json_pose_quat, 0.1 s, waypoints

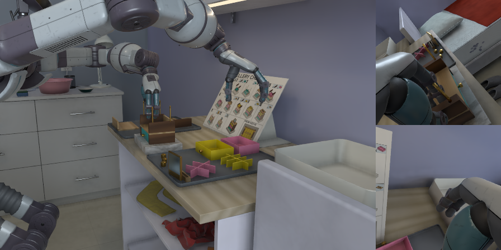R 907 -74 213, 4 -3 -100, 84 -53 5, 101, tips 22 -1 153, 34 119 154, 9 121 154. L 582 145 115, 1 -6 -100, -22 97 -6, 12, tips 21 -42 153, 34 -74 155, 9 -74 154. Base. Camera 529 -1208 388, 15 96 -23, 99 -15 0
{"right": {"position": [0.907, -0.074, 0.213], "rotation": [0.024, 0.876, 0.482, 0.012], "gripper": 0.101, "thumb": [0.022, -0.001, 0.153], "index": [0.034, 0.119, 0.154], "middle": [0.009, 0.121, 0.154]}, "left": {"position": [0.582, 0.145, 0.115], "rotation": [0.000, 0.110, -0.994, 0.029], "gripper": 0.012, "thumb": [0.021, -0.042, 0.153], "index": [0.034, -0.074, 0.155], "middle": [0.009, -0.074, 0.154]}, "base": [0.000, 0.000, 0.000]}

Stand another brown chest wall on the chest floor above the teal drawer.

{"right": {"position": [0.920, -0.069, 0.182], "rotation": [0.020, 0.817, 0.576, 0.016], "gripper": 0.068, "thumb": [0.021, 0.017, 0.153], "index": [0.034, 0.103, 0.155], "middle": [0.009, 0.103, 0.154]}, "left": {"position": [0.582, 0.145, 0.132], "rotation": [-0.001, 0.103, -0.994, 0.028], "gripper": 0.019, "thumb": [0.021, -0.038, 0.153], "index": [0.034, -0.079, 0.155], "middle": [0.009, -0.079, 0.154]}, "base": [0.001, -0.001, 0.001]}
